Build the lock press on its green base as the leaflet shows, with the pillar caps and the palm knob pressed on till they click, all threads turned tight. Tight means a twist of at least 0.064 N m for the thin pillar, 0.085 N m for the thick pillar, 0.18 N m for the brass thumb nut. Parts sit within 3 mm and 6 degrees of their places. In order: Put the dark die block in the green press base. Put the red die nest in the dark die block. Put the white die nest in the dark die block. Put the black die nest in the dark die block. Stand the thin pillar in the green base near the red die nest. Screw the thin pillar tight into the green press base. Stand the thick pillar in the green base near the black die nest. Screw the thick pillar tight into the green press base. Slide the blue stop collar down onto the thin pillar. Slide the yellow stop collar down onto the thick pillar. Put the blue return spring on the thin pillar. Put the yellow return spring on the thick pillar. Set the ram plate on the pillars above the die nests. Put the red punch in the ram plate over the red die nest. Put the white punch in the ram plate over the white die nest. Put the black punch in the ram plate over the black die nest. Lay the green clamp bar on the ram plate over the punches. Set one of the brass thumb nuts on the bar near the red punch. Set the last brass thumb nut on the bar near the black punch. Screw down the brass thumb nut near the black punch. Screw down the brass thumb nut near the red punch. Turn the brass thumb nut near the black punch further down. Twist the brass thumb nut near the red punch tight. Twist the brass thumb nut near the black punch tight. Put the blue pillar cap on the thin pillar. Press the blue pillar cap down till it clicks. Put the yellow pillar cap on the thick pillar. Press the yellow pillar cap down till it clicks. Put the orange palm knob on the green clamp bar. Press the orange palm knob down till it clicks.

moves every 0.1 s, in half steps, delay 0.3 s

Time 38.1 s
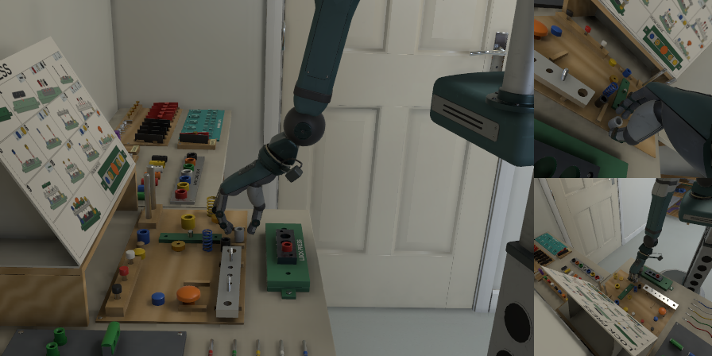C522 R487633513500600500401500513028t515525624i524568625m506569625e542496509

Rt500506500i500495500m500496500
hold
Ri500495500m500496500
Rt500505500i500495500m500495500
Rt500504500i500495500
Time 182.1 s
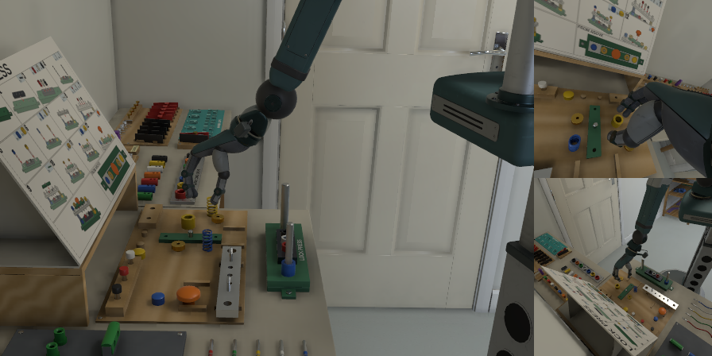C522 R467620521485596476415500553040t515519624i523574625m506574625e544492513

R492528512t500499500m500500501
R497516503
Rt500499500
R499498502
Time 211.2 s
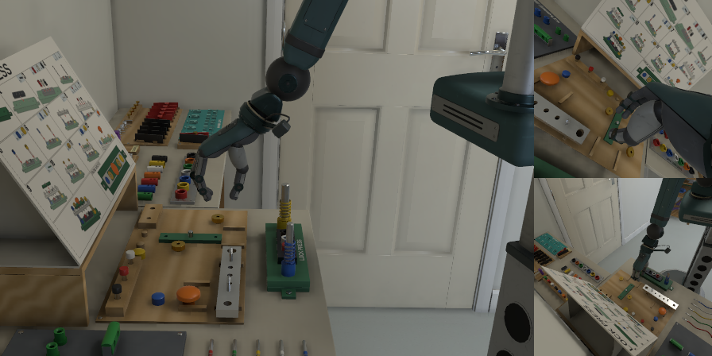C522 R477611500500600500400500503030t515524624i524570626m507569625e548481501

hold
hold
B496500500
B484500500
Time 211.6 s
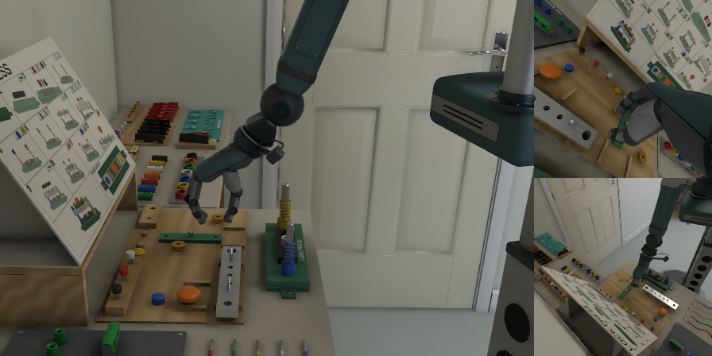C522 R476620499500600500400500503030t515524624i524570626m507569625e544488500

B467500500
B454500500
B448500500
R500500500 B450500500
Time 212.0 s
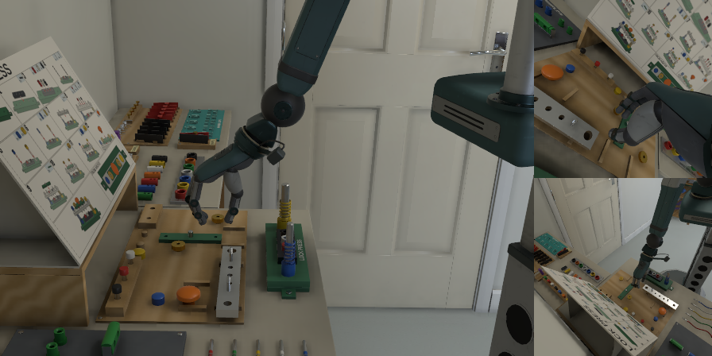C522 R476620498500600500400500503030t515524624i524570626m507569625e545488498

B460500500
B475500500
hold
hold
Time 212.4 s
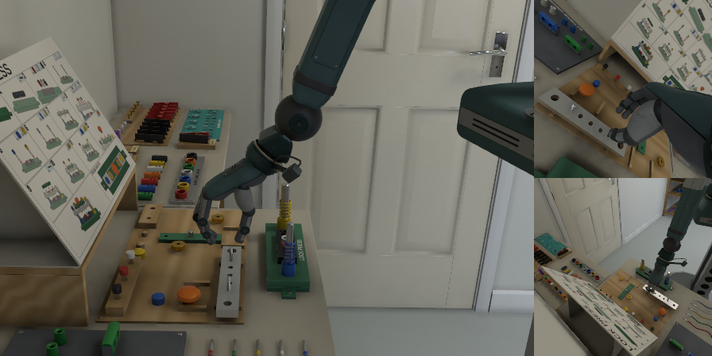C522 R482620476500600500400500503030t515524624i524570626m507569625e551488478

hold
hold
hold
hold
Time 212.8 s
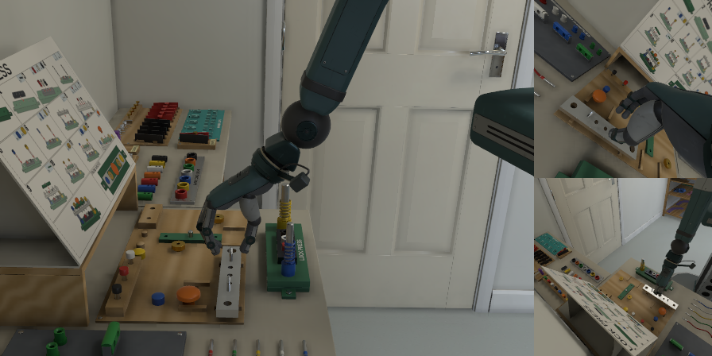C522 R484620471500600500400500503030t515524624i524570626m507569625e552488472

hold
R500510500t500495500i499504500m500505501
R500522500
R502528501i500504500m500504500
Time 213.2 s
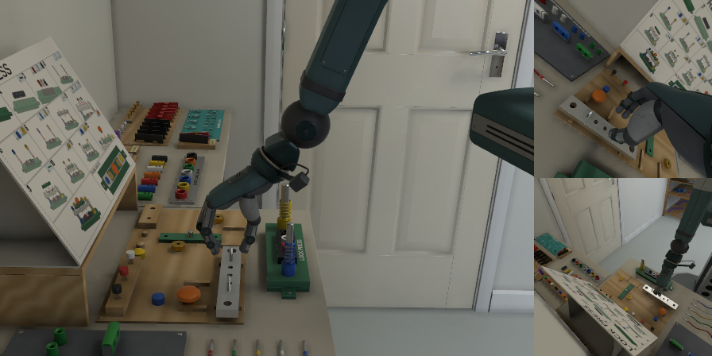C522 R484620471500600500400500503030t515524624i524570626m507569625e552488472

R502526501
R500516500
R500506500
hold
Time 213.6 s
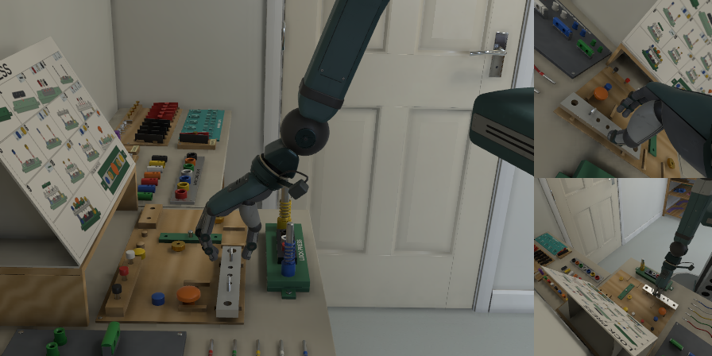C522 R484624471500600500400500503039t515520624i524574626m507574626e551491472

hold
hold
hold
hold
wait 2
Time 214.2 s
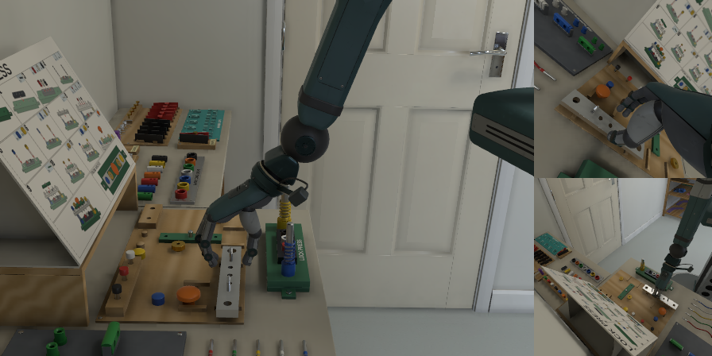C522 R484626471500600500400500503040t515520624i524574626m507574625e550493472

R500516500
R500532500
R502540501
R500534500
R500522500
hold
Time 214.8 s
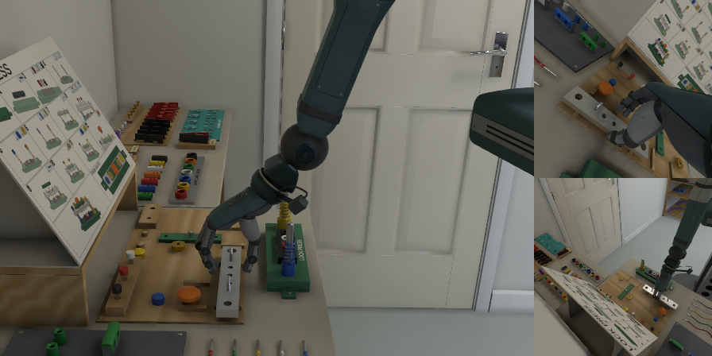C522 R484629471500600500400500503040t515520624i524574626m507574625e549496473

hold
hold
hold
Rt500506500i500494500m500495500
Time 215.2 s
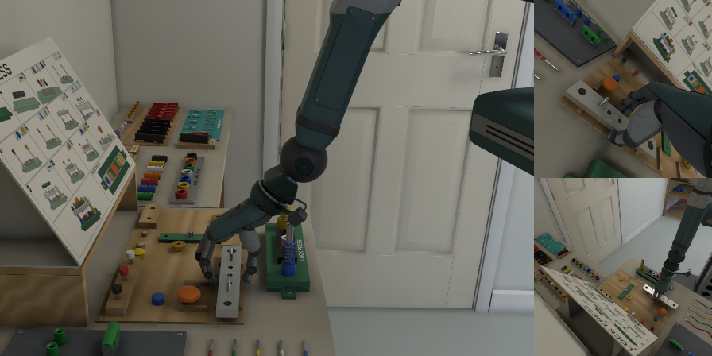C522 R484634471500600500400500503040t515520624i524574626m507574625e547500473

hold
Ri500494500
Rt500499500i500494500m499500500
Rt501511497i499494498m499495498
Rt502524493i498489497m499489496
Rt504535487i498485494m500485494
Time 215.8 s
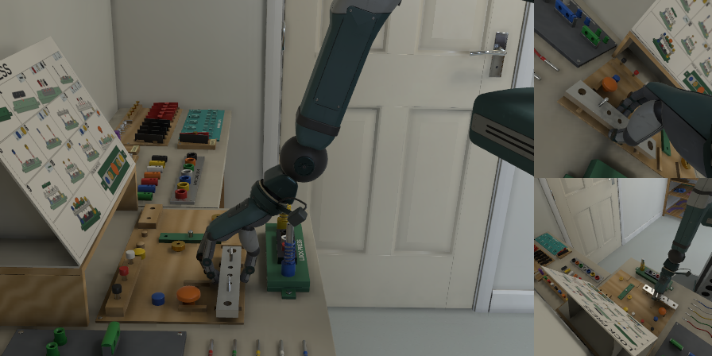C522 R484634471500600500400500503032t515523625i524569626m507571625e547500473

Rt503533488i498484495
R500494500i498483495m499485495
R502476499
R502450499t504532488
R506424500
R513404500
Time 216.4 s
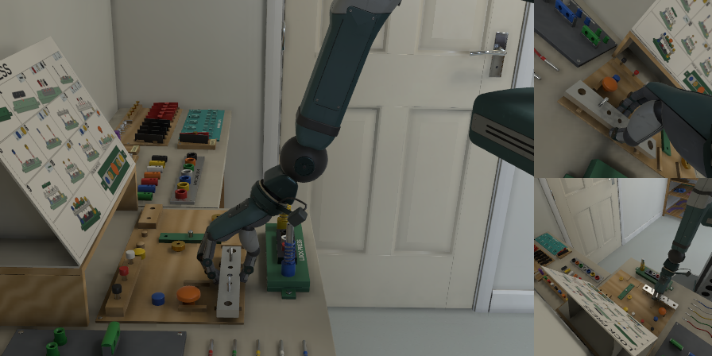C522 R484634471500600500400500503028t515526624i524568625m507569625e547500473

R525398499502498501500
R540404497
R561424497500500500500
R580448497
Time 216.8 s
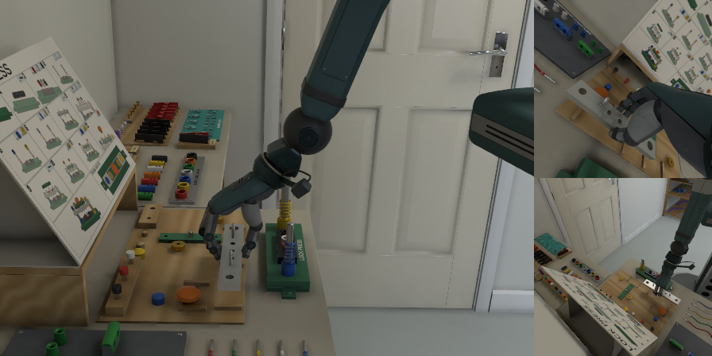C522 R485620471499600500400499503028t515526624i524568625m506569625e553488472

R595474495
R598494493
R583506495
R563512498
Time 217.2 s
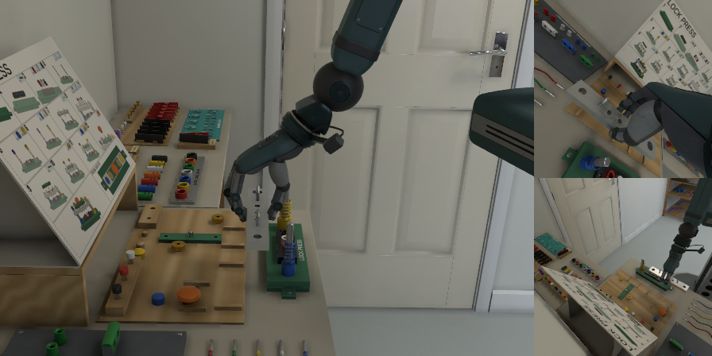C522 R495605470499600501400499502028t515526624i524568625m505569625e564471472

R536510498
hold
hold
hold
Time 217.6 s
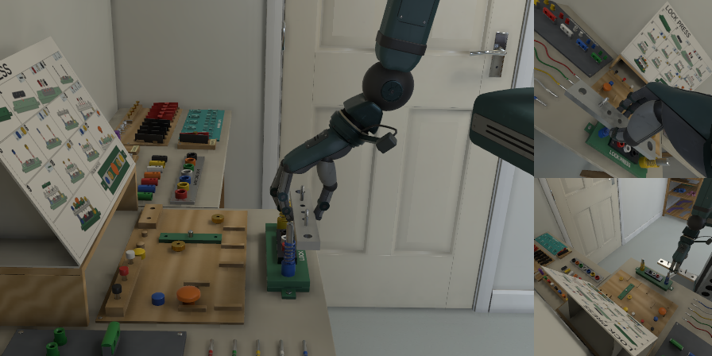C522 R515604469499600500400499502028t515526624i524568625m505569625e568467472

hold
hold
hold
hold
hold
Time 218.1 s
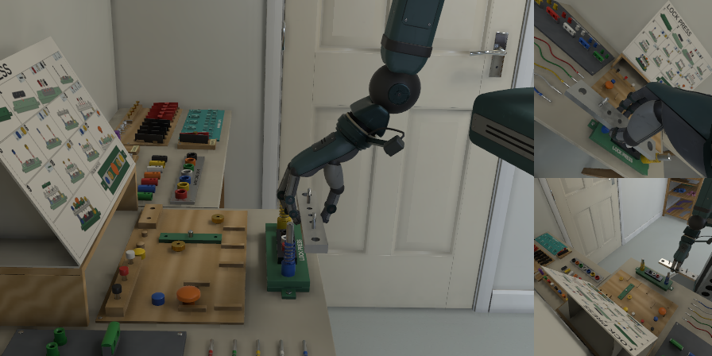C522 R516605469499600500400499502028t515526624i524568625m505569625e568467472

B504500500
B516500500
B532500500
B546500500
B552500500
B549500500
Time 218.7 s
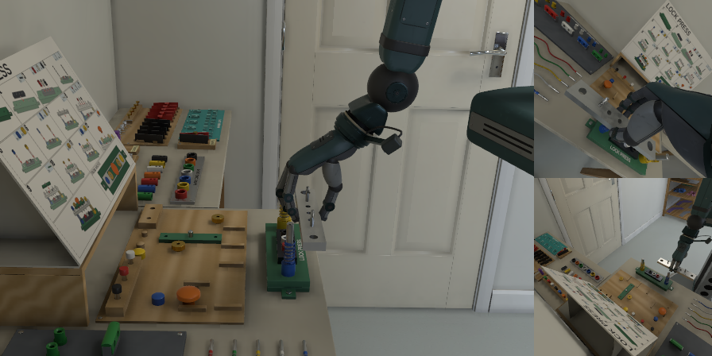C522 R515604472499600501400499502028t515526624i524568625m505569625e568467474

B540500500
B525500500
hold
hold
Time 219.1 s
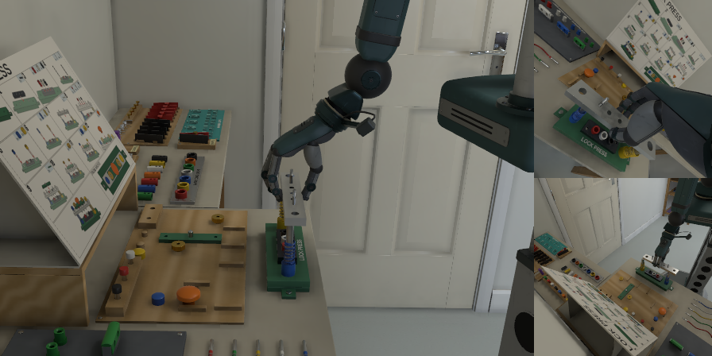C522 R509605493499600500400499502028t515526624i524568625m505569625e562467493

hold
hold
R499498504500500500500
hold
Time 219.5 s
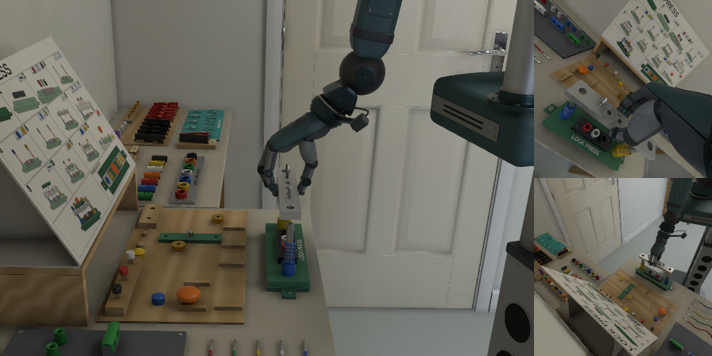C522 R508605496499600500400499502028t515526624i524568625m505569625e560467499

hold
hold
hold
R500502500
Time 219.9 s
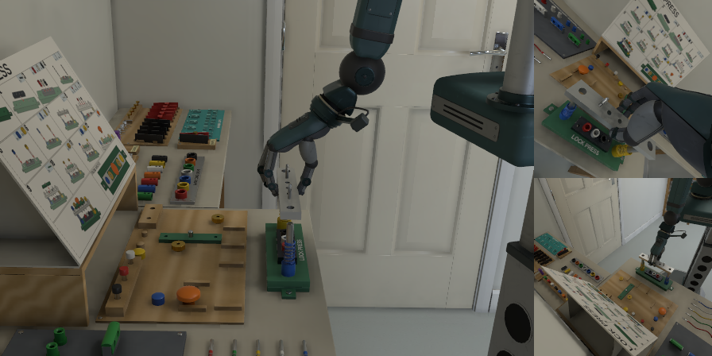C522 R508605496499600500400499502028t515526624i524568625m505569625e560467499

R501504498501500498500
R501504498t502532488m500485494
hold
hold
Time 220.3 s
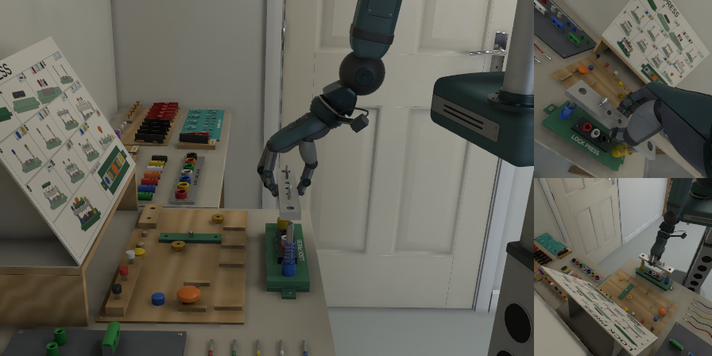C522 R508605496499600500400499502028t515526624i524568625m505569625e560467499

hold
hold
hold
hold
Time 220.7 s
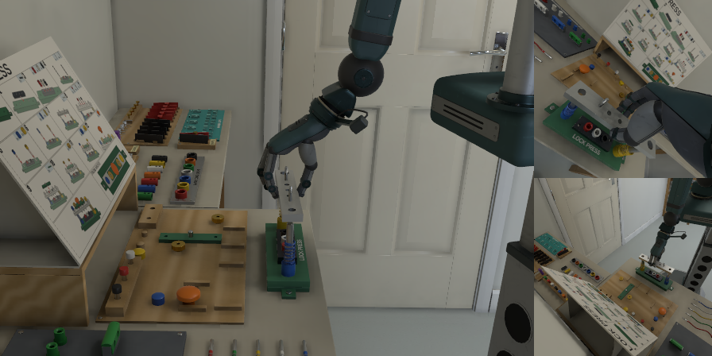C522 R508606496500600500400500502028t514526624i524568625m506569625e560468499

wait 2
R502502501498504499500
R502508501496506501500
R502512501
R502514501
R500524500
R500532500t504532488
R500534500
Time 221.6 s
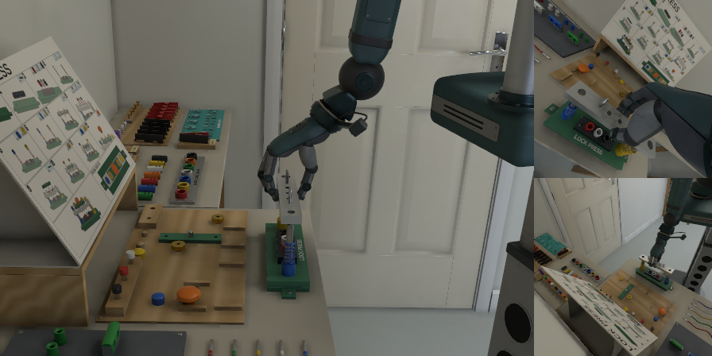C522 R508607496500600498400500504028t514526624i524568625m506569625e558469499

R502530501
R502518501
hold
hold
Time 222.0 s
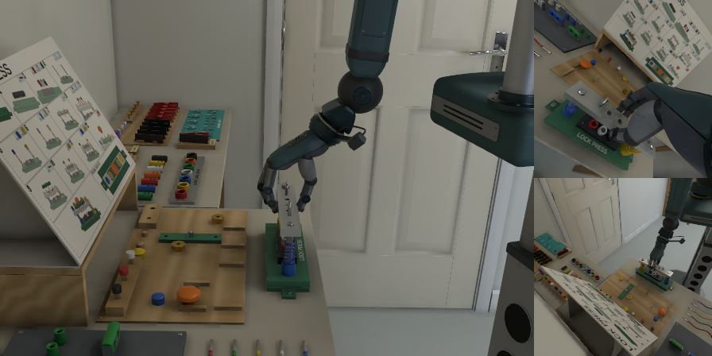C522 R508614496500600498400500504028t514526624i524568625m506569625e554474499

hold
hold
Rt503525492i498487496m500488496
Rt501509498i499496499m500496499
Rt500499500i500501500m500501500
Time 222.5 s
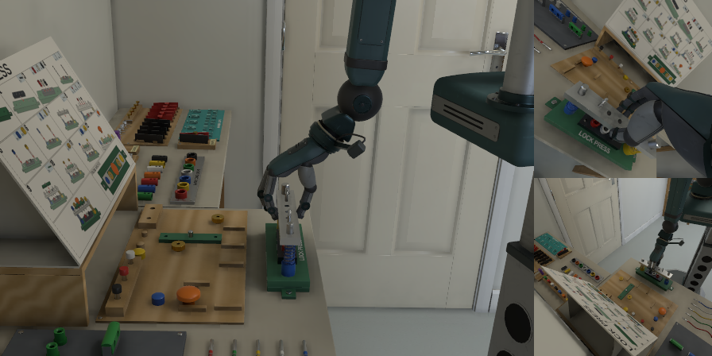C522 R508616496500600498400500504028t514525624i524568625m506569625e552477499

Rt500497500i500503500m500503500
Rt500495500i500505500m500505500
Rt500494500i500506500m500507500
Rt500496500i500504500m500504500
Rm500501500
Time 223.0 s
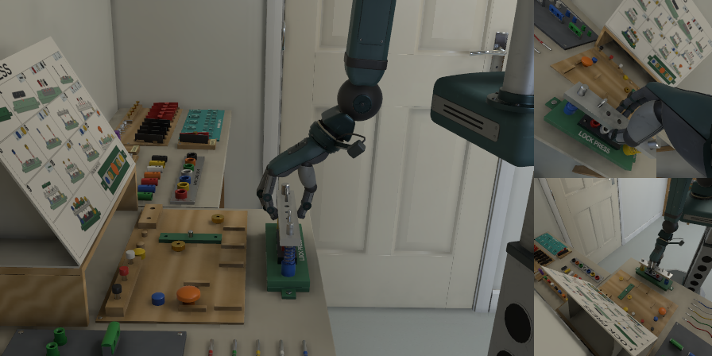C522 R508616496500600498400500504033t514523624i524570625m506571625e552477499

Rt501500500
Rm500499500
R500498500m500499500
R493480496500498500500
R480462490502494501500
R450464477506484500500
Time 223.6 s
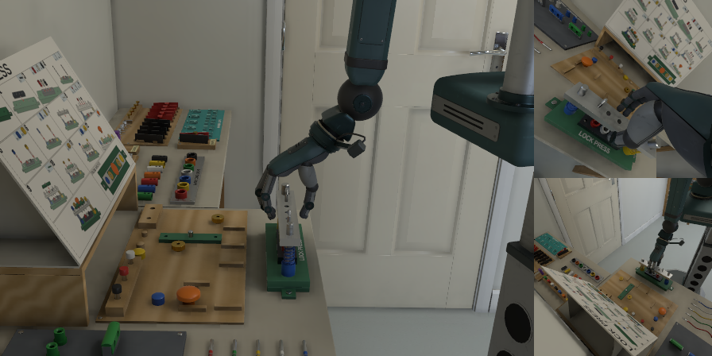C522 R508616496500600498400500504042t515518624i524575625m506576625e552476499

R423476463510476501500
R407490456512474503500
R409502456512474503500
R425514463510480503500
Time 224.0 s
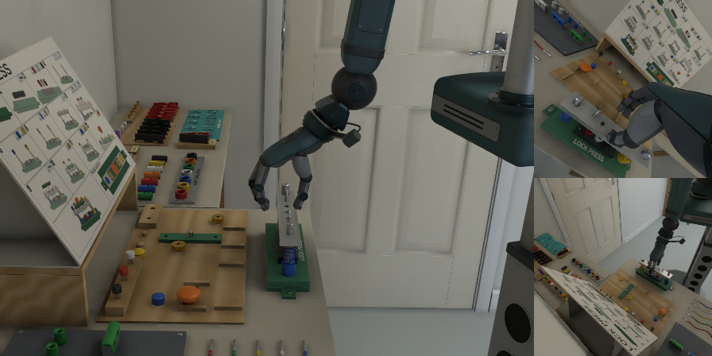C522 R503610494500600501400500499042t515518624i524575625m506575625e555473498

R447520474508486502500
R473516486503492503500
hold
R501500498
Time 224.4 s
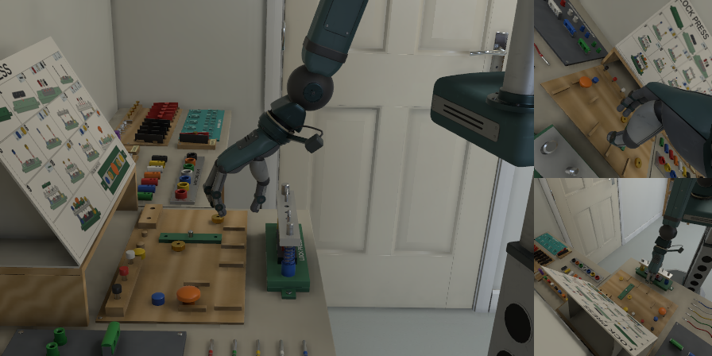C522 R485610486497600509402499481042t515518624i524575625m506575625e551478493

hold
hold
Rt500497501i499504501m500496498
Rt500488502i497515502m499483488
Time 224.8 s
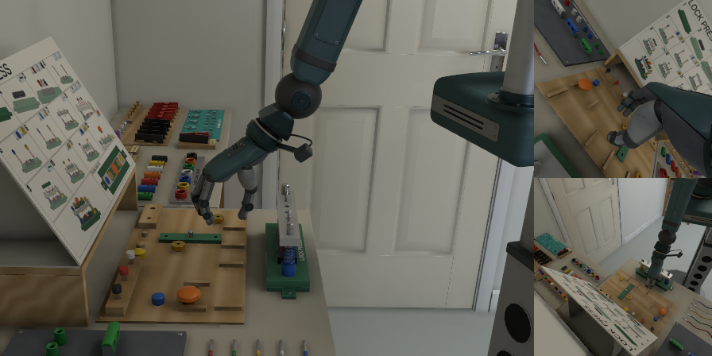C522 R481612484496599510402498478042t515518624i524575625m506575625e549481492

Rt500477501i495524500m499470468
Rt500474498i493525497m500475458
Rt500481497i494516496m501487464
Rm501497484
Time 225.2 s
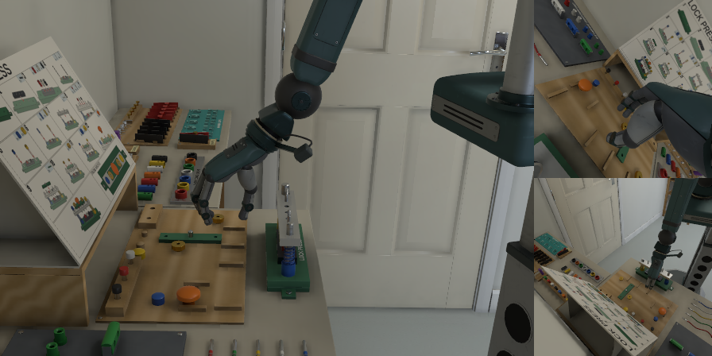C522 R481612484496599510402498478045t515515625i523580627m506569622e549481492

Rm500498493
Rm500500496
hold
R500498500t500506501i499488502
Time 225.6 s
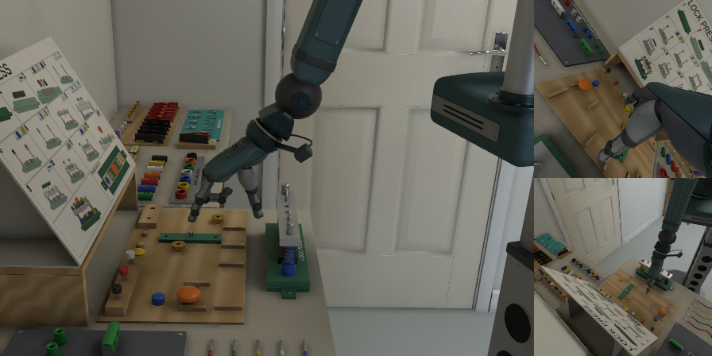C522 R481612484496599510402498478070t515489623i516605624m506544578e549481492

R494494498502498501500t500511501i499481502
R487490494502496501500t500515501i500483501
R476488489504494501500t500513500i500488500
R467490484504492501500t500512500i500488500
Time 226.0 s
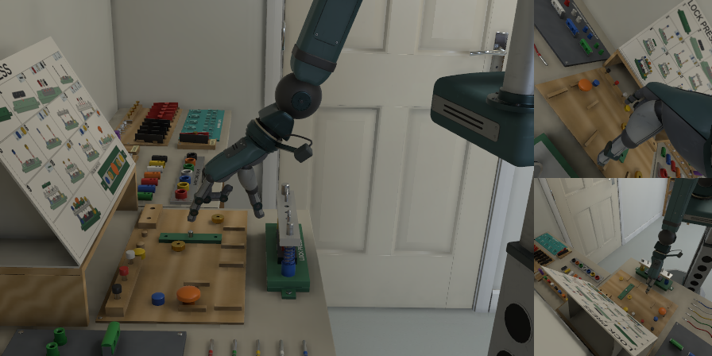C522 R481612484496599510402498478071t515488623i515605624m506544575e549481492

R460494480506490502500t500512500i500487500
R454494478506488502500t500512500i500488500
R454496478506488502500t500511500i500488500
R454498478506488502500t500509500i500495500
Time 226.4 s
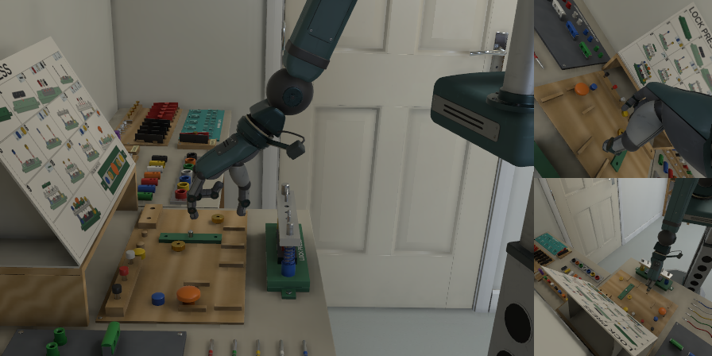C522 R477610482495599512403498474042t515506624i515583625m506544574e549481491

R452498478508488502500t500509500i500495500
R452500478507488504500t500499500
R452500478505488504500t501507498i502488497m500500498
R454502478506490502500t500505500i500499500m500500501
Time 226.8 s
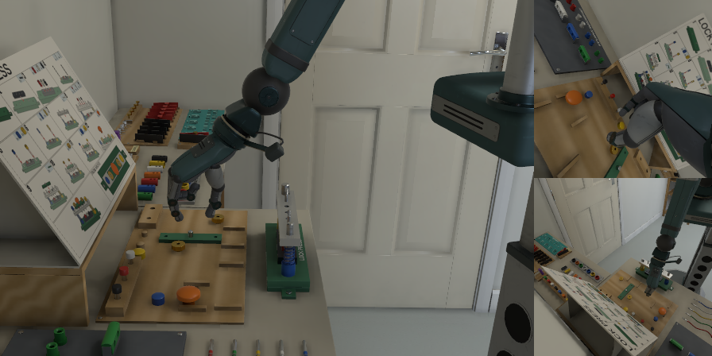C522 R467609478493598516406499466022t515519625i515569626m506544574e547485489

R454506478506490502500t501511498i501491498m500500499
R455508476505488504500t501521494i502483494m500500497
R455514476507488504500t500503499i500498499m501500500
R458518479505490504500t499494502i498510502m500500502
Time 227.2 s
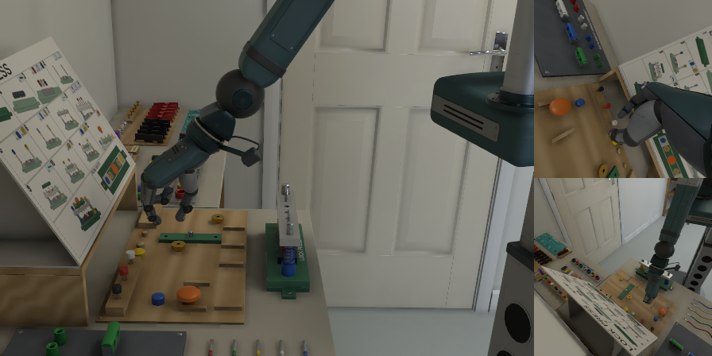C522 R457610474490597520409499458012t515526624i516562624m506544573e544491487

R461526482505492504500i498515504m500500502
R467534484503492503500i499508502
R477538487503494503500
R486536492
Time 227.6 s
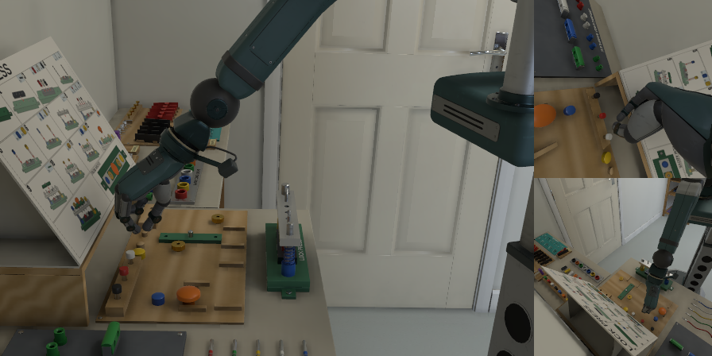C522 R447612469486596524413500451002t516534622i516558623m507544573e540500485

R493530496
R498520499
R500510500
hold
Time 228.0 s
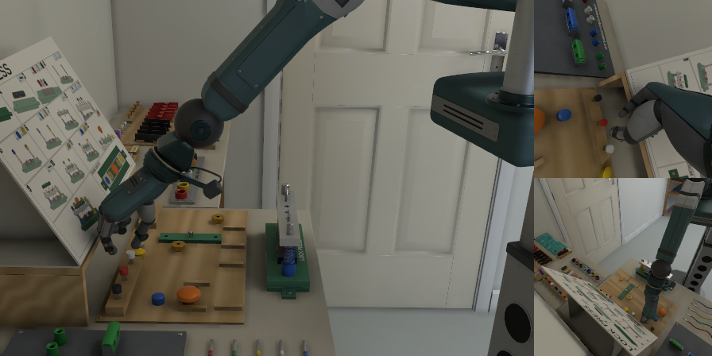C522 R441620467484595526415500447012t515527624i515566625m506544574e538511483

hold
hold
hold
hold
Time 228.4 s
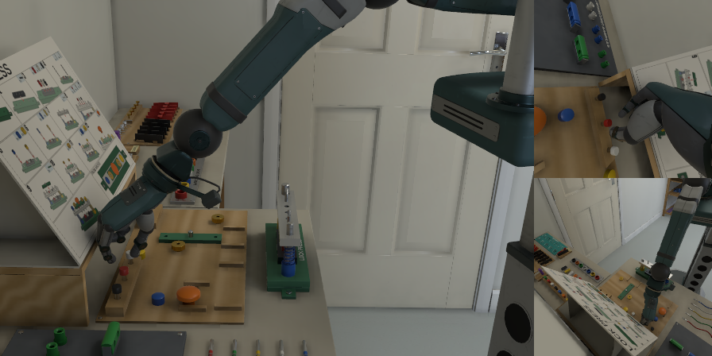C522 R441623466484595526415500447012t515527624i515566625m506544574e537513483

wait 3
R500512500
R500526500
R502532501
R500528500
R500516500
R502506501
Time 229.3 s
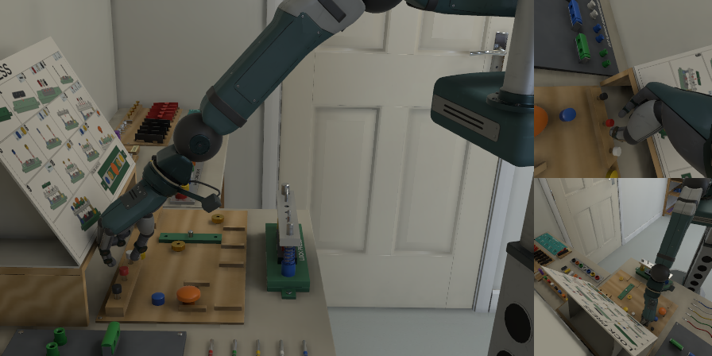C522 R441625466484595526415500447012t515527624i515566625m506544574e537516483

hold
hold
Rt500506500i500496500
hold
Ri500496500
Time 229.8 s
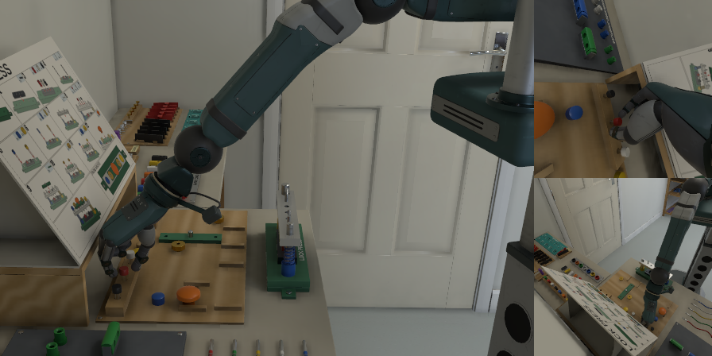C522 R441629467484595526415500447012t515527624i515566625m506544574e536519483

Rt500505500i500496500
Rt500504500i500496500
Rt500502500i500498500
Rt501504498i501496498
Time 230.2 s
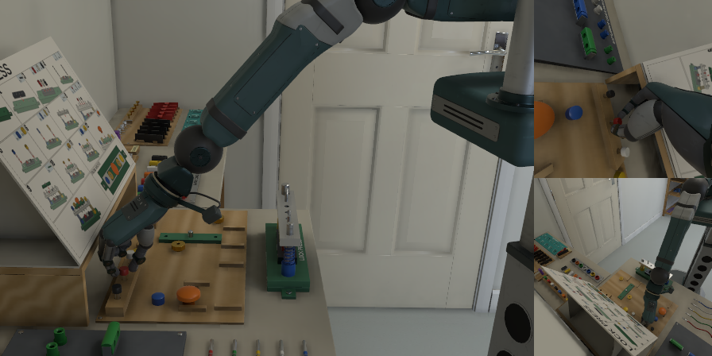C522 R441629467484595526415500447005t515533624i515562625m506544574e536519483

Rt501509497i501491497m500500497
R500498500t501513496i502488496
R500482500t501512496m500500497
R500462500t501512496i502488496m500500497
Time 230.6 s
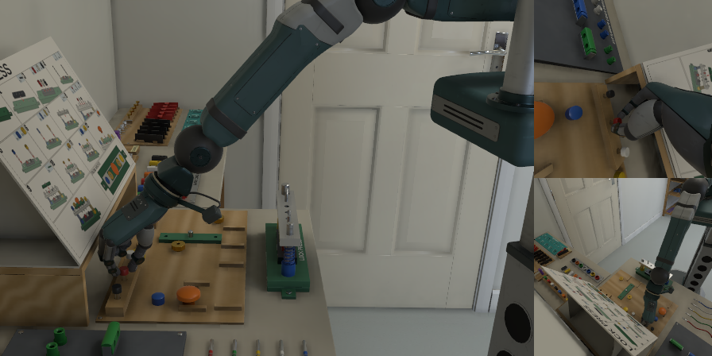C522 R441629466484595526415500447003t515534625i515561625m506544574e536519483

R504442501m500500497
R510430503m500500497
R531422509
R555420518m500500497
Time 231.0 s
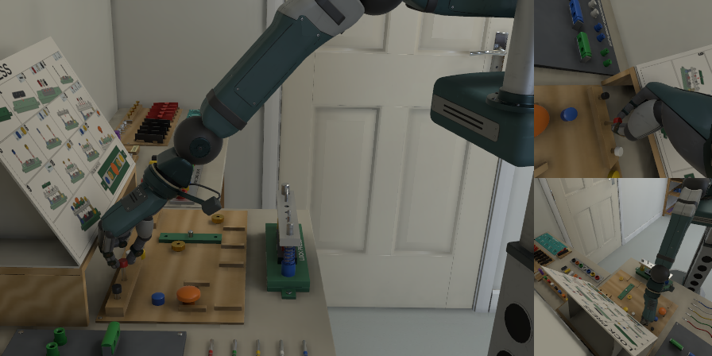C522 R441624466483595526415499447002t515535624i516560625m507544570e537516483

R578430527501502498500
R592450533
R602470536501504498500m500500497
R606482537
